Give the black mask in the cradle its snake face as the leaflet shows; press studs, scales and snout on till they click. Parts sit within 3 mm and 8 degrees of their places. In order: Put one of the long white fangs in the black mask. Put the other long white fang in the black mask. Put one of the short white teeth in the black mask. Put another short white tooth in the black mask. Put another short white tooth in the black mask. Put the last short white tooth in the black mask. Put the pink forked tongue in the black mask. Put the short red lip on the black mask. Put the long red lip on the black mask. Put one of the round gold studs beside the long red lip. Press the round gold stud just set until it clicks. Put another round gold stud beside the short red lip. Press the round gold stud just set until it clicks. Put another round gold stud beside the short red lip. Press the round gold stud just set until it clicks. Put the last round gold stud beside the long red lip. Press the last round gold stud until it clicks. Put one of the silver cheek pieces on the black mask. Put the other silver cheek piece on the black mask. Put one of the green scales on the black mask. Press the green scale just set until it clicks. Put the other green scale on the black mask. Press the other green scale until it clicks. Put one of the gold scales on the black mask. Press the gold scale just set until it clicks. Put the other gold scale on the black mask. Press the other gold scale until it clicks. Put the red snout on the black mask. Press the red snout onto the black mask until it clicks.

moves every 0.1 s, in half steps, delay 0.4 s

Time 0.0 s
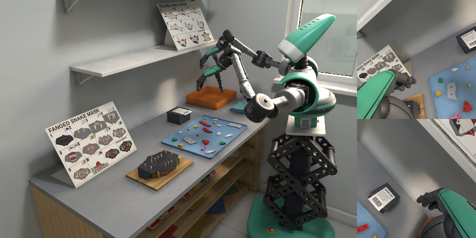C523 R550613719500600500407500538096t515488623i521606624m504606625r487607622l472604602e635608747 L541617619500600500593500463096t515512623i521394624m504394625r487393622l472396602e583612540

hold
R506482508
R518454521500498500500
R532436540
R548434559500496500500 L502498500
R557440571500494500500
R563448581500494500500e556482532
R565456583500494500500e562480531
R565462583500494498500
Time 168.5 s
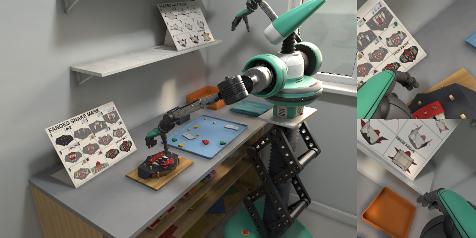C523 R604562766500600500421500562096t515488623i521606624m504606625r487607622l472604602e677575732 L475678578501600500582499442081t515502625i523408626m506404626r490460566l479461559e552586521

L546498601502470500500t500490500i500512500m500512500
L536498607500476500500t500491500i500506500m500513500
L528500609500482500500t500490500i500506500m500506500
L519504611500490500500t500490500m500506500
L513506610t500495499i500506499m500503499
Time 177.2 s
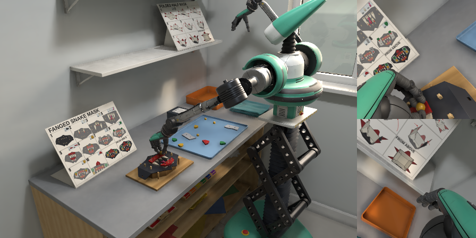C523 R604562766500600500421500562096t515488623i521606624m504606625r487607622l472604602e677575732 L477685579500600500579500439009t514467624i525444626m507442625r490457555l478458550e551589522

L500472500t501500500i500495500m500498500r500502504l500501503
L500474500r500501503
L500484500t501500501m500499501r500502507l501502506
Lr500501504l501501503
hold
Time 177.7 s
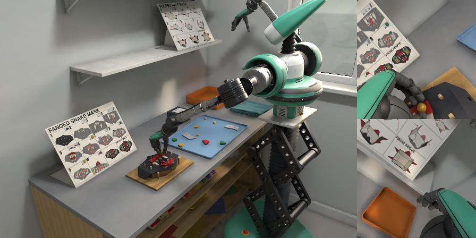C523 R604562766500600500421500562096t515488623i521606624m504606625r487607622l472604602e677575732 L477683579500600500579500439018t514471624i524439626m507438625r490457555l478458550e552589521

Li499500500r500500502l500500502
Lt500496500i499504500m500504500r500500504l500501504
L500502500t500493500i500506500m500506500
L500506498i500506500m500506500
L500508498t500494500i500507500m500506500
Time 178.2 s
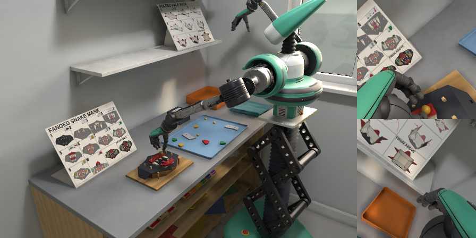C523 R604562766500600500421500562096t515488623i521606624m504606625r487607622l472604602e677575732 L477679579500600500579500439020t515471625i524435626m507436626r490460562l478460556e554588520

L500506500t500494500i500507500m500506500
L500504500t500494499i500507499m500506499
L500506498m500503499
L500506498t500494498i499504499m499504499r500500499l501499499
L500508500t501489496i498505498m499505497r500500497l501499498
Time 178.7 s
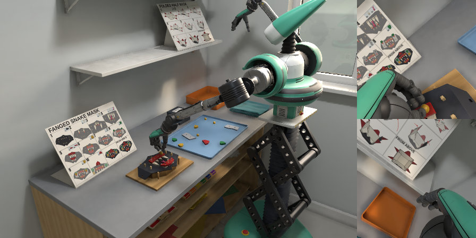C523 R604562766500600500421500562096t515488623i521606624m504606625r487607622l472604602e677575732 L477680579500600500579500439005t515463625i524443626m507444626r490460566l478461560e553588520

L500512500t502484494i498508497m499508496l501500497
L502516500t501492497i499504498m500503498r500500497l501500497
L502520500t501494498m500502500r500500497
L500524500t500495498i499502499m500501500r500500497l500500498
L500524498r500499498l500499498
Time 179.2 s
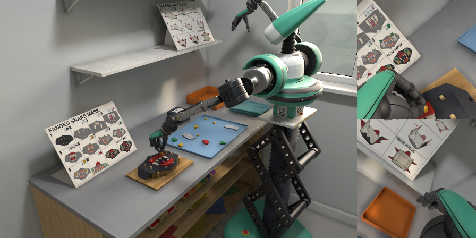C523 R604562766500600500421500562096t515488623i521606624m504606625r487607622l472604602e677575732 L477682579500600500579500439000t515457624i523449625m506450624r490459564l479461558e553589521

L502524499
hold
hold
L502492499m500500501r499500501l500500501e510506492
L505462503t500499499i500498500m501496501r500500502l500500502
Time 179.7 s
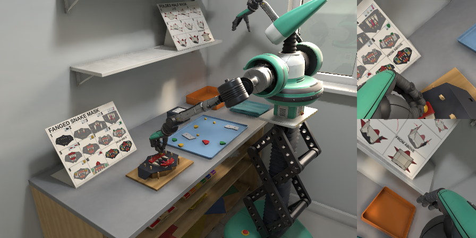C523 R605562766500600500421500562096t515488623i521606624m504606625r487607622l472604602e677575732 L477683579499600500579501439000t515458624i523449625m506451623r490459560l479460554e552589521

L519446533t500508501i501491501m501489501r500501504l500500503
L542452564t500514501i501487501m500486501r500501505l500500503
L556468585t500514501i500487500m500487501r500501503
L560486594r500500502
L559496598l500501501
L557500598500498498500i500499500
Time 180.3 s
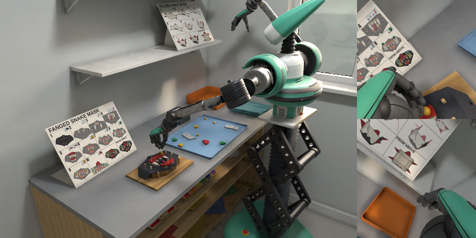C523 R603562766500600500421500562096t515488623i521606624m504606625r487607622l472604602e676575732 L478677582500600500579500439000t515459623i523446625m506447624r490459562l479460556e555589519

L557500596
L559500596500498500500l500500501
L561502597
L559508596
L558520594500498500500
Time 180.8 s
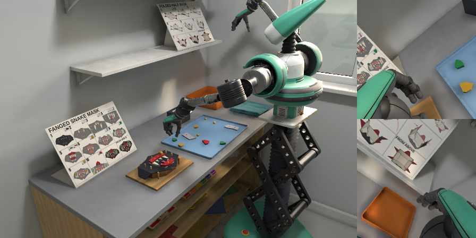C523 R604562766500600500421500562096t515488623i521606624m504606625r487607622l472604602e677575732 L494672606500600500580500439024t515472624i523434625m506434625r490460566l478461559e550590522

L556532591e440526587
L553544587e445526594
L549552581500500500500e454530598
L546560575e465536596
L543558570500498500500
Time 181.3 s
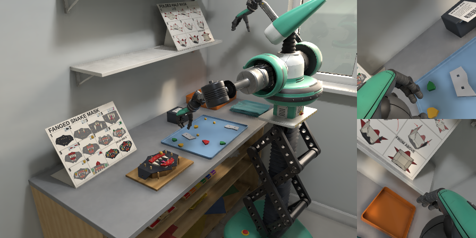C523 R604562766500600500421500562096t515488623i521606624m504606625r487607622l472604602e677575732 L510675632500600500581500441024t515473624i524434625m506434625r490460566l478461560e536595537

L536550558
L527536543
L515520522
hold
hold
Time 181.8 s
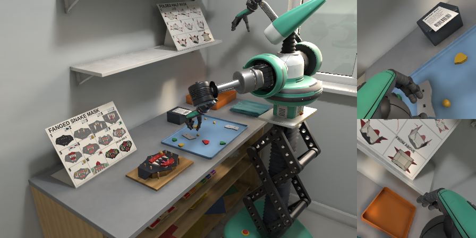C523 R604562766500600500421500562096t515488623i521606624m504606625r487607622l472604602e677575732 L523689653500600500581500442024t515473624i524434625m506434625r490460566l478461560e525604563

hold
hold
hold
L502510500
L504522499
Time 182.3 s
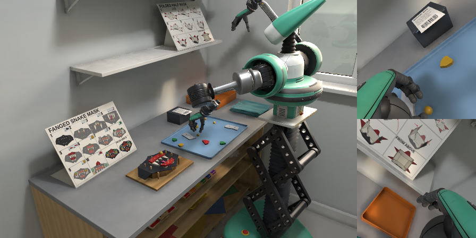C523 R604562766500600500421500562096t515488623i521606624m504606625r487607622l472604602e677575732 L527694659500600500581500442024t515473624i524434625m506434625r490460566l478461560e524608570

L504528499
L500526498
L500522498
L500516500
L500508500
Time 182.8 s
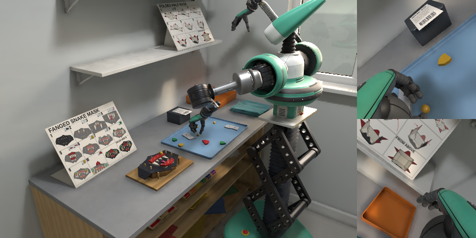C523 R604562766500600500421500562096t515488623i521606624m504606625r487607622l472604602e677575732 L527697659500600500581500442024t515473624i524434625m506434625r490460566l478461560e524609571

hold
hold
hold
L498504500t501496500i500504500m500505500
L500502500
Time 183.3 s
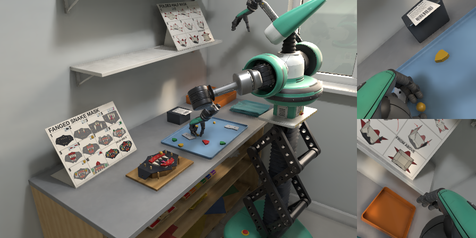C523 R604562766500600500421500562096t515488623i521606624m504606625r487607622l472604602e677575732 L527701659500600500581500442024t514473624i524434625m506434625r490460566l478461560e525612572

Li500504500
L498502500t500495500i500504500m500505500
Li500504500m500505500
L498500500t500495500i500505500m500505500
L498494500t500495500i500505500m500505500
L500484500t500499500i500505500m500503500
L500470500t500497499i500501499m500501499e495482495
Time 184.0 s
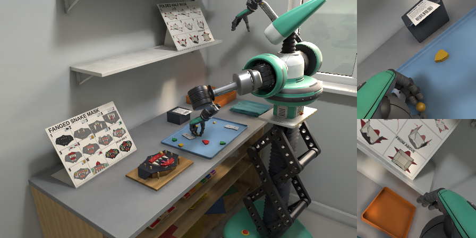C523 R604562766500600500421500562096t515488623i521606624m504606625r487607622l472604602e677575732 L527701659500600500581500442017t515470624i524438625m506439625r490460566l478461560e525612572

L500462498t501491497i499502499m500503498r500500499l501500499
L500474498t502485495i499503498m499505497r500500497l501500497
Lt501485495i499506498m499506497
Lt501487496r500500497
Li498507497m500506497r500500497l501500498
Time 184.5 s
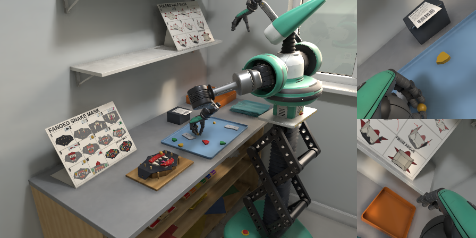C523 R604562766500600500421500562096t515488623i521606624m504606625r487607622l472604602e677575732 L527697659500600500581500442010t515469625i524444626m507444626r490460566l478461560e524610571

L499496496l501500498
L493482478r500500497l500500498
L483466457i499507498r500500497l500500498
L475454439
L472446426500502500500r500499497l500499498
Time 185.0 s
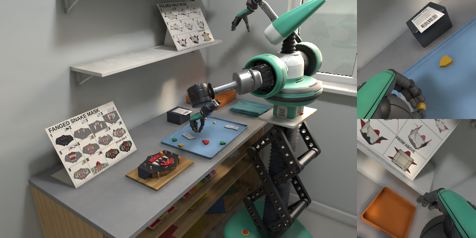C523 R604562766500600500421500562096t515488623i521606624m504606625r487607622l472604602e676575732 L527694659500600500581500442007t515465624i524442625m506444625r490460562l479460556e524608570

L470444419
L468446416
L465454414t501488497r499499499l500499499
L464464409
L464474407500502498500
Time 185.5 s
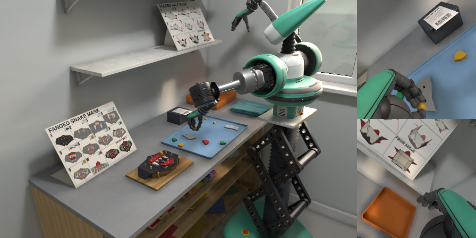C523 R604562766500600500421500562096t515488623i521606624m504606625r487607622l472604602e676575732 L522685647500600500581500441007t515466624i524442625m506444625r491460558l479460553e527602555

L463484405r500498499l500499499
L461494402e575482434
L460498402e572484447
L461500402e565478458
L461500402500502500500
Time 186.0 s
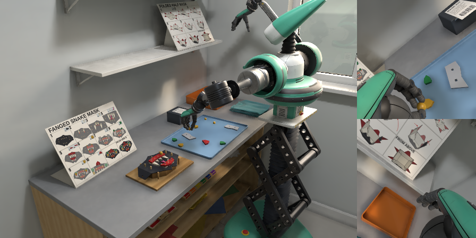C523 R604562766500600500421500562096t515488623i521606624m504606625r487607622l472604602e676575732 L513673623500600500580500441007t515466624i524443625m506444625r490459557l478459552e542593529

L461500402
L460500402
L462504401
L461506402e519470496
L464514411e509484498
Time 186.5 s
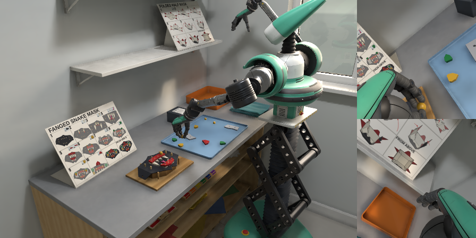C523 R604562766500600500421500562096t515488623i521606624m504606625r487607622l472604602e677575732 L503673597500600500580500440007t515466624i524443625m506444625r490457556l478458551e561587516

L467526422500502502500
L481538452
L494544482500500500500
L499528498
hold
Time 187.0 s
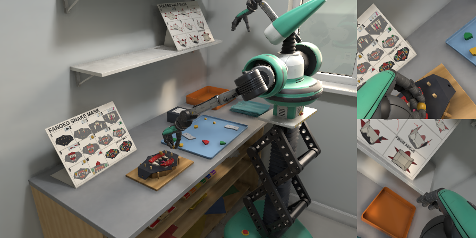C523 R604562766500600500421500562096t515488623i521606624m504606625r487607622l472604602e676575732 L492674571500600500580500440007t515466624i524443625m506444625r490457556l478458551e567579514

L502502500
L502500500
hold
L500506500
L500512500
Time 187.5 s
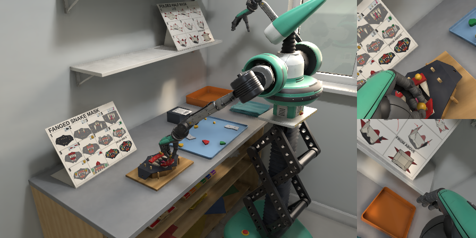C523 R604562766500600500421500562096t515488623i521606624m504606625r487607622l472604602e677575732 L490682565500600500579500439007t515466624i524443625m506444625r490457556l478458551e564581515

L502514500
L500512500
Lt502488496i498508497m500505498
hold
hold
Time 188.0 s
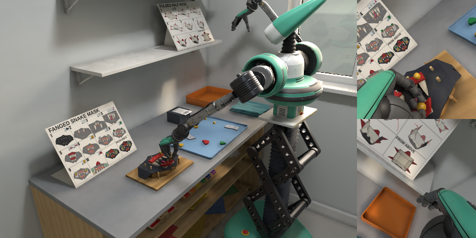C523 R604562766500600500421500562096t515488623i521606624m504606625r487607622l472604602e677574732 L490683565500600500579500439007t515466624i524443625m506444625r490457556l478458551e563581515

hold
L500502498500502500500t501494498i499504499m500503499
Lt500499500i500499500m500499500
Lt500501500
Lt500501500i500498500m500498500
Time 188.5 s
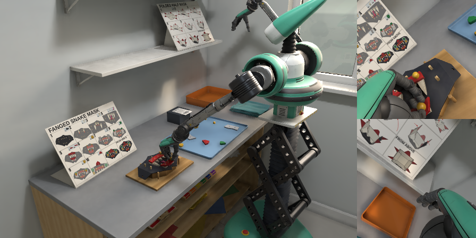C523 R604562766500600500421500562096t515488623i521606624m504606625r487607622l472604602e677574732 L490684565500600500579500439007t515466624i524443625m506444625r490457556l478458551e562582515

Lt500502500i500498500m500498500
L502500500t500503500i500497500m500497500
L502490500t500504500i500495500m500493500r500502504l501502502
L500478500t500502500i500496500m500495500r500501504l500501503
L500472500r500502507l501502505
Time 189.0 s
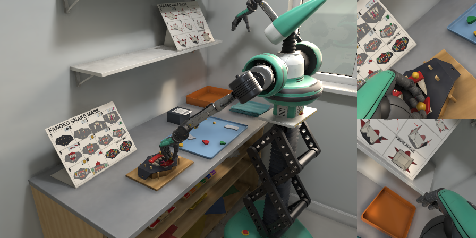C523 R604562766500600500421500562096t515488623i521606624m504606625r487607622l472604602e677575732 L490684565500600500579500438011t515468624i524441625m507443625r490457556l478458551e563582515

L500474502l500501503
L500484500r500500504
Lr500500502l500500502
Lr500500502
hold
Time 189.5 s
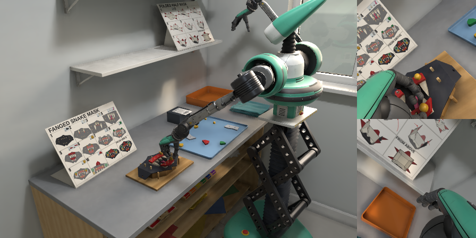C523 R604562766500600500421500562096t515488623i521606624m504606625r487607622l472604602e677574732 L490681565500600500579500438020t515471624i524436625m507436625r490459560l478459554e565581514

Lt500497500i500503500m500502500r500501502l501501503
L500502500t500495500i500505500m500504500
L502506500t500495500i500505500m500504500r500500501
L502506500t500495500i500505500m500505500
L500506500t500495500i500505500m500505500
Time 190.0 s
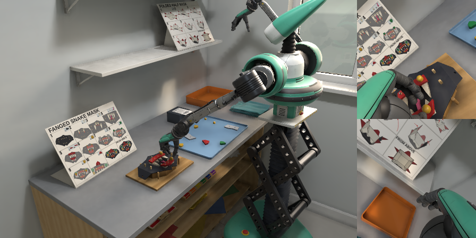C523 R604562766500600500421500562096t515488623i521606624m504606625r487607622l472604602e677574732 L490679565500600500579500438020t515471624i524436625m507436625r490459565l478460558e566580514

L500506500t500495500i500505500m500505500
L500506500t500495500i499506500m500505500
L500506498t500495500i499506500m500505500
L500508500t500498500i500502500m500501500
L500510500t500494498i499504498m499503499r500500499l500500499
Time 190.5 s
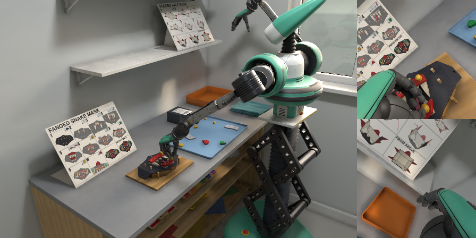C523 R604562766500600500421500562096t515488623i521606624m504606625r487607622l472604602e677574732 L490681565500600500579500438005t515463625i524443626m507443625r490460566l479461560e565581514

L502516499t501490497i499505498m499504499r500500497l500500498
L502520499t501489496i499506498m500505498l500500497
L502524500t501492498i499504499m500503499r500500497
L504524501r500500497l500499498
Ll500499498
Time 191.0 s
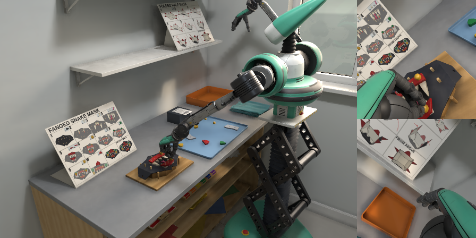C523 R604562766500600500421500562096t515488623i521606624m504606625r487607622l472604602e677574732 L490682565499600500579501439000t515459624i524449625m506448624r490460566l479461559e564581515

hold
hold
L505498505t501494498i499502499m500501500r500499500
L511476515t500502499i500495500m501495501r500500502l500500502
L522470544500500498500t500512500i500491500m501488501l500501504e511488498
L538478575t500515500i501487501m500486500e507504496
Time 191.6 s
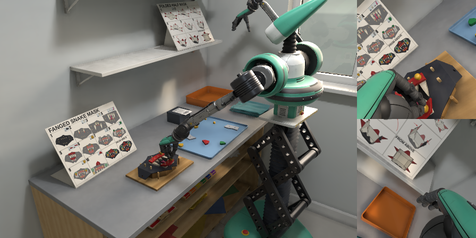C523 R605562766500600500421500562096t515488623i521606624m504606625r487607622l472604602e677575732 L490682565498600500579501439000t515458625i524449626m506449624r490460561l479460555e563581515

L548488594i500488500r500500502l500500502e501528496
L547492597500498500500
L547500597500498500500r500500502
L545498597
L545500597
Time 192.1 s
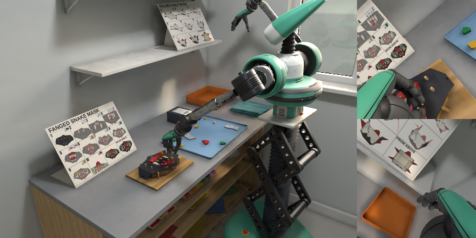C523 R604562766500600500421500562096t515488623i521606624m504606625r487607622l472604602e676575732 L495679573501600500579499438012t515467624i524441626m507438625r490460563l478461559e565580515

L547500597500498500500
L547498595
L547498595
L547500595
L547500595
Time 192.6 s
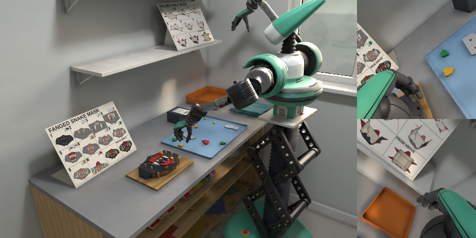C523 R604562766500600500421500562096t515488623i521606624m504606625r487607622l472604602e676575732 L507678600500600500580500439024t515473624i523434625m506434625r491460565l478461559e559589517

L547500597
L547500597498498500500e426516604
L547500595e434512614
L547498595e446510615
L547504595e458516615
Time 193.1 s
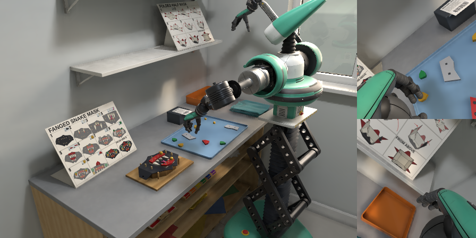C523 R604562766500600500421500562096t515488623i521606624m504606625r487607622l472604602e677575732 L520678625500600500580500440024t515473624i523434625m506434625r491460565l478461559e540595532

L547506595e471518621
L545514595e482520619
L545518595e495524618
L546526593e506530614
L544528593501500502500e515532608
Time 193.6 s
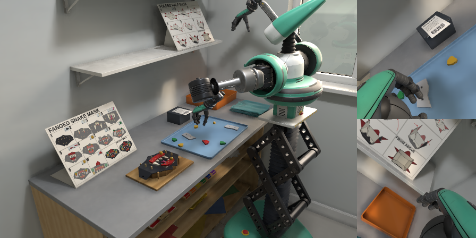C523 R604562766500600500421500562096t515488623i521606624m504606625r487607622l472604602e677575732 L532678652500600500581500441024t515473624i523433625m506434625r491460566l478461559e524598562

L544532593e526534605
L544532593e534532599
L543534586e538528589
L538532581
L531526567
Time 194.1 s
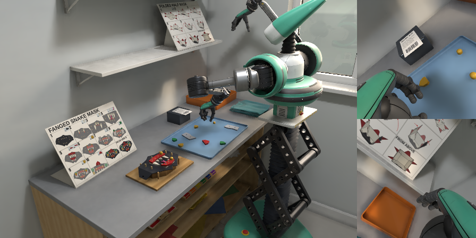C523 R604562766500600500421500562096t515488623i521606624m504606625r487607622l472604602e677575732 L545684677500600500581500441024t515473624i523433625m506434625r491460566l478461559e524605593

L525518551
L513510530
hold
hold
L499500498500498500500
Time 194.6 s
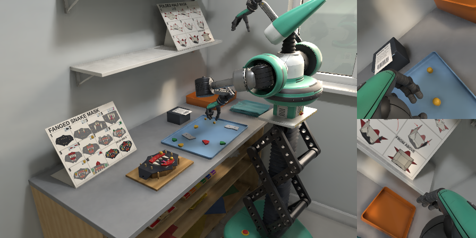C523 R604562766500600500421500562096t515488623i521606624m504606625r487607622l472604602e677575732 L556692699500600500581500441024t515473624i523433625m506434625r491460566l478461559e534613616

hold
hold
L498512501
L496522501
L496528501
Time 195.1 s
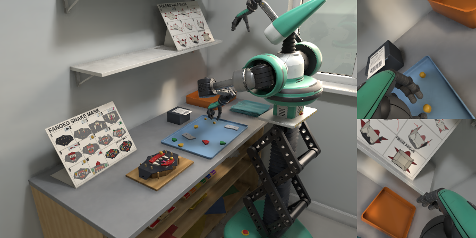C523 R604562766500600500421500562096t515488623i521606624m504606625r487607622l472604602e677575732 L557694703500600500581500442024t515473624i523433625m506434625r491460566l478461559e537615619

L500526500
L500522500e505506503
L500516500e503502503
L500508500e501500502
hold
